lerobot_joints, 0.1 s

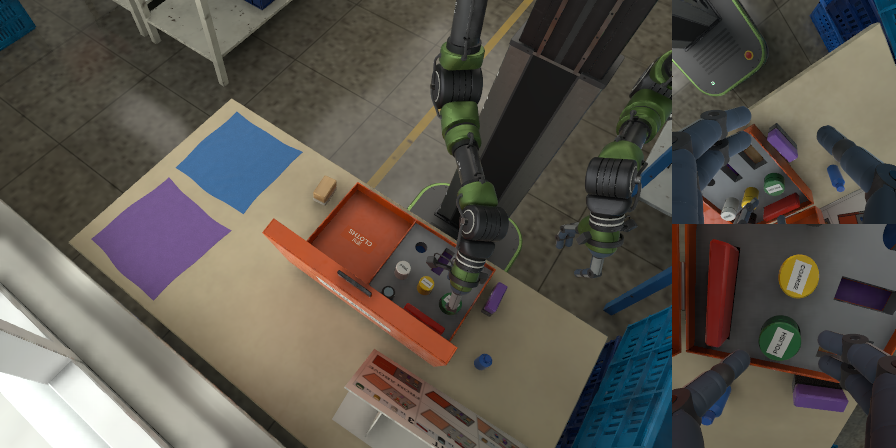R joints -41 10 81 -16 -55 -154, 482 98 910, -1 1 -100, -94 -34 1, 57, tips 0 -38 145, 12 36 147, -12 37 147. L joints -1 -34 136 -31 -77 -128, 292 272 1009, 0 0 -100, 64 77 0, 55, tips 0 37 146, 12 -35 146, -12 -35 147. Torso joints 785. Base. Camera 949 88 1964, -37 -27 -89, -60 80 1
{"right_j1.pos": -40.9, "right_j2.pos": 10.1, "right_j3.pos": 81.3, "right_j4.pos": -15.7, "right_j5.pos": -54.7, "right_j6.pos": -153.6, "right_grip.pos": 45, "right_thumb_x.pos": 0.0, "right_thumb_y.pos": -37.6, "right_thumb_z.pos": 145.3, "right_index_x.pos": 11.5, "right_index_y.pos": 36.1, "right_index_z.pos": 146.5, "right_middle_x.pos": -11.5, "right_middle_y.pos": 36.6, "right_middle_z.pos": 146.9, "left_j1.pos": -1.3, "left_j2.pos": -33.6, "left_j3.pos": 136.5, "left_j4.pos": -30.9, "left_j5.pos": -77.4, "left_j6.pos": -128.5, "left_grip.pos": 43, "left_thumb_x.pos": 0.0, "left_thumb_y.pos": 36.7, "left_thumb_z.pos": 145.6, "left_index_x.pos": 11.5, "left_index_y.pos": -35.3, "left_index_z.pos": 146.5, "left_middle_x.pos": -11.5, "left_middle_y.pos": -35.2, "left_middle_z.pos": 146.7, "t1.pos": 785.1, "forward.pos": 0.0, "left.pos": 0.0, "turn_left.pos": 0.0}

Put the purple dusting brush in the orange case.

{"right_j1.pos": -36.8, "right_j2.pos": 4.1, "right_j3.pos": 90.2, "right_j4.pos": -12.5, "right_j5.pos": -56.7, "right_j6.pos": -158.9, "right_grip.pos": 47, "right_thumb_x.pos": 0.0, "right_thumb_y.pos": -38.8, "right_thumb_z.pos": 145.3, "right_index_x.pos": 11.5, "right_index_y.pos": 37.4, "right_index_z.pos": 146.5, "right_middle_x.pos": -11.5, "right_middle_y.pos": 36.7, "right_middle_z.pos": 146.9, "left_j1.pos": -3.3, "left_j2.pos": -32.4, "left_j3.pos": 134.9, "left_j4.pos": -32.8, "left_j5.pos": -79.0, "left_j6.pos": -123.8, "left_grip.pos": 44, "left_thumb_x.pos": 0.0, "left_thumb_y.pos": 36.9, "left_thumb_z.pos": 145.6, "left_index_x.pos": 11.5, "left_index_y.pos": -35.3, "left_index_z.pos": 146.5, "left_middle_x.pos": -11.5, "left_middle_y.pos": -35.5, "left_middle_z.pos": 146.7, "t1.pos": 785.1, "forward.pos": 0.1, "left.pos": -0.1, "turn_left.pos": 0.0}
